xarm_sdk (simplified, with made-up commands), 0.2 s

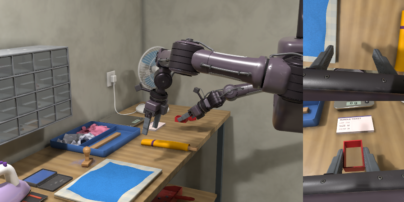R 603 -461 891, 84 -3 -55, -3 -100 0, 38. L 592 -29 971, 26 -1 -97, -6 -100 0, 81. Base. Camera 75 1174 1405, 38 -89 -24, -92 -39 -1
right.set_servo_cartesian([602.6, -460.6, 890.7, 180.0, -56.7, -1.9])
right.set_gripper_position(290)
left.set_servo_cartesian([591.9, -29.2, 971.4, -179.9, -15.1, -3.2])
left.set_gripper_position(623)
base.move(0.0, 0.0, 0.0)

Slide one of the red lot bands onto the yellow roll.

right.set_servo_cartesian([594.9, -454.7, 896.3, 195.2, -56.2, -17.7])
right.set_gripper_position(268)
left.set_servo_cartesian([592.2, -29.3, 971.2, -179.9, -15.1, -3.2])
base.move(0.1, 0.0, 0.0)
